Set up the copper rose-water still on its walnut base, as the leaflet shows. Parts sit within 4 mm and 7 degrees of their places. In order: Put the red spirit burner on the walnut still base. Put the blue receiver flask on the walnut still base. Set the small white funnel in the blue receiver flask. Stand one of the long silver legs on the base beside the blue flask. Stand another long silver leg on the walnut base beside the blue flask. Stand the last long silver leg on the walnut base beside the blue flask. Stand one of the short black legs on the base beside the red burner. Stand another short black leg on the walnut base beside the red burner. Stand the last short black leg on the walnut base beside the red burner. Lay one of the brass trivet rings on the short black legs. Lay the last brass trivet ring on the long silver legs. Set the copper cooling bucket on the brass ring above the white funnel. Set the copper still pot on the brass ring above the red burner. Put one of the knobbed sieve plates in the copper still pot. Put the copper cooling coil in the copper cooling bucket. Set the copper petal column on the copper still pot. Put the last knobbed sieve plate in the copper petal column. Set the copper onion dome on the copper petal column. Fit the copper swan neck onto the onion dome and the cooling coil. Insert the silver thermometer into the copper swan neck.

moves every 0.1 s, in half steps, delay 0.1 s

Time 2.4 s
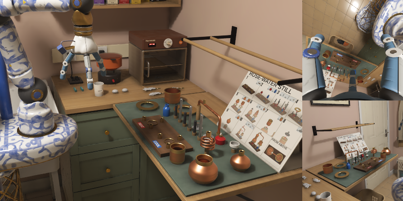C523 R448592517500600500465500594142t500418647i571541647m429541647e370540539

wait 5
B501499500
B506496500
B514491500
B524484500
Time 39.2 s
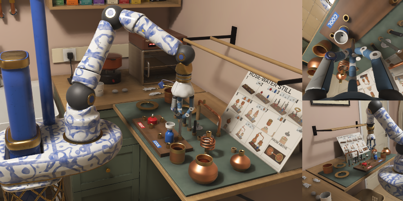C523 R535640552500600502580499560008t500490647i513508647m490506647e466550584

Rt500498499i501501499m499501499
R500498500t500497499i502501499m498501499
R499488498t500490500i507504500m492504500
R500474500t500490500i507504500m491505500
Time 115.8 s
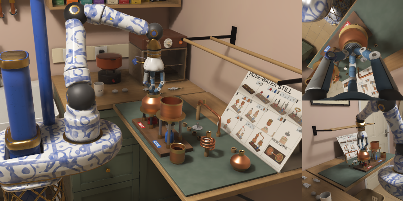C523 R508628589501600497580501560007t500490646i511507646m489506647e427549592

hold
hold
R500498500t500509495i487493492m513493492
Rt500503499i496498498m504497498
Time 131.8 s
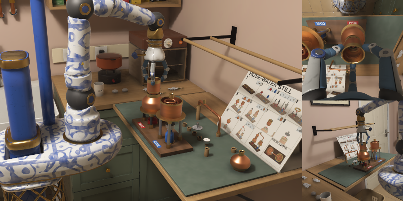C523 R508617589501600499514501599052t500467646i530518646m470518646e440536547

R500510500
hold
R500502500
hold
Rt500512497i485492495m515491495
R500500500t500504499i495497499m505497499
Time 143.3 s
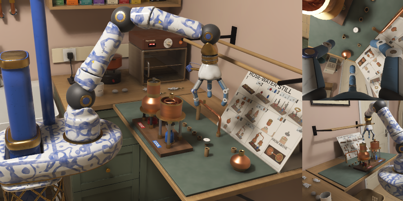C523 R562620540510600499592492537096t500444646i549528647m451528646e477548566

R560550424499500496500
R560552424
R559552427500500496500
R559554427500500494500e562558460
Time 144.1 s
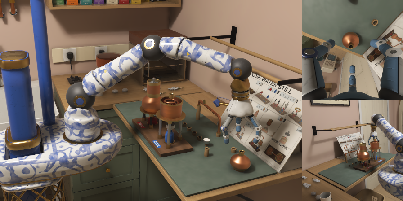C523 R586643510512599498592490538096t500444646i549528647m451528646e505571550

R508530493
R502514499
R500504500499500498500
hold
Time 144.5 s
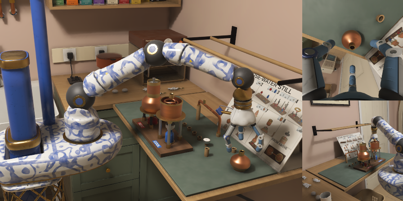C523 R587648508513599498592489538096t500444646i549528647m451528646e508576548

hold
R498512501t500503500i498499500m503499500
R499526503t500505500i496498500m505498500
R499542503499502498500t500505500m505497500
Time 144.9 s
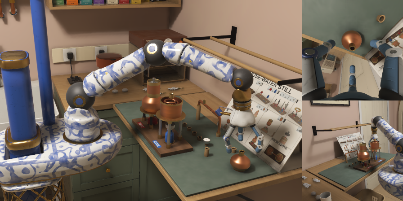C523 R587650508513599498592489538094t500445646i548527647m452527646e508575548

R498554501t500504500i496498500m505497500
R500556500t500504500i496498500m505497500
R500552500t500504500i496498500m505497500
R500540500t500505500i496498500m504498500
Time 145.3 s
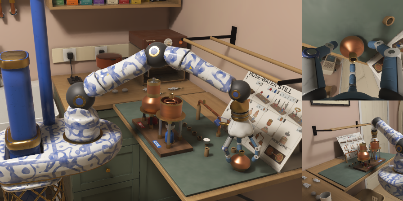C523 R587661508514599497592488537082t500451646i543525647m458524646e509578549

R500526500t500505500i496498500m504498500
R500512500t500505500i496498500m504498500
Rt500505500i496497500m504498500
Rt500505500i496497500m504498500
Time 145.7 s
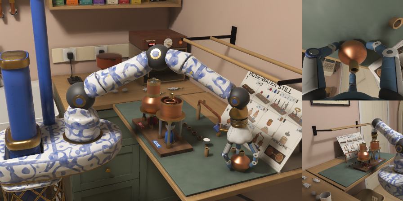C523 R587666509514599497592488537072t500456647i539523647m463522646e510580549

Rt500499500i496497500m499500500
Rt500503499i496498499m504497499
Rt500510498i488494497m512493497
Rt500517497i482490495m520489495
Rt500517496i480489494m521488494
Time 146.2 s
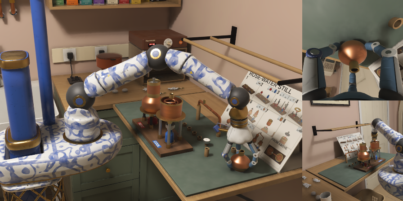C523 R587666509514599497592488537067t500459646i536521646m464521646e510580549

hold
Ri480488494
R500496500
R498484501
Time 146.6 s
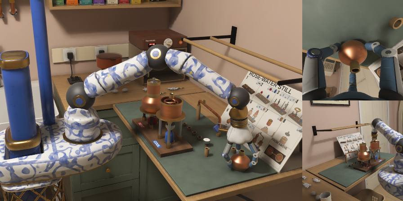C523 R587666509514599497592488537066t500460646i536521646m465521646e510580549

R495466504
R484444515e482470520
R473426530
R461418548
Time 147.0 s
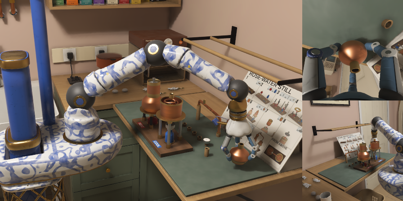C523 R585657511514599497592488537066t500460646i536521646m465521646e508576551

R450422559
R445428567
R442430571
R442430571
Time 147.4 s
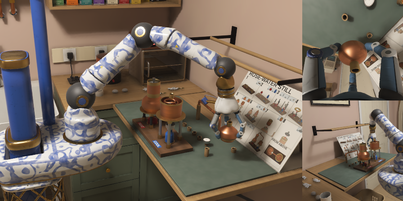C523 R575641523515599497592487537066t500460646i536521646m465521646e496562559

R444432570
R444432570
R442432571e422456520
R440434571500500500500e419460513
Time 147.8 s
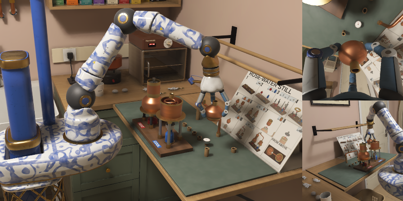C523 R563627538515599497592487537066t500460646i536521646m465521646e480550565

R438438572
R434444572
R430448573
R426454573
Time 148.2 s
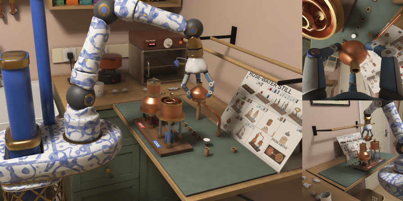C523 R549615553516599497592486537065t500460646i536521646m465521646e461542565

R423458572
R420464571
R419468571
R417470574
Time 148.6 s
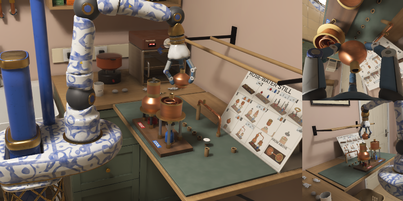C523 R533606568516599497592486537065t500460646i536521646m465521646e446537552

R417474574
R419482571
R423490567
R438506555502500499500
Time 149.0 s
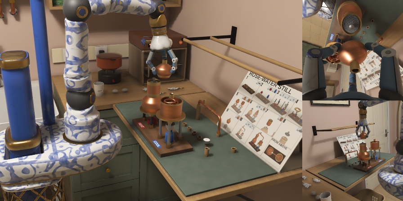C523 R516602583516599497592486537065t500460646i536521646m465521646e440537539

R455522539
R476530520
R492526507501500502500
R499514503
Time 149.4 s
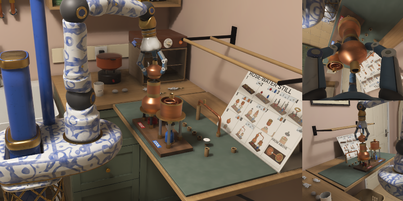C523 R508607590517599497592485537065t500460646i536521646m465521646e438537536

hold
hold
hold
R499506498501500497500
R499514496502500495500
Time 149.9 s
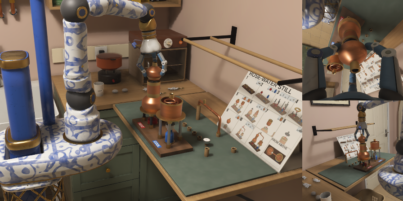C523 R508608590516599497592486537065t500460646i536521646m465521646e438537537

R499520496
R499520498499500498500e503500492
R500514500i480489494
hold
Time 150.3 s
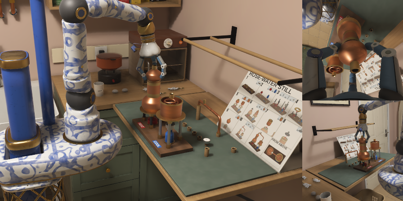C523 R508612590519598498591483537065t500460646i536521646m465521646e438537535

hold
hold
hold
hold
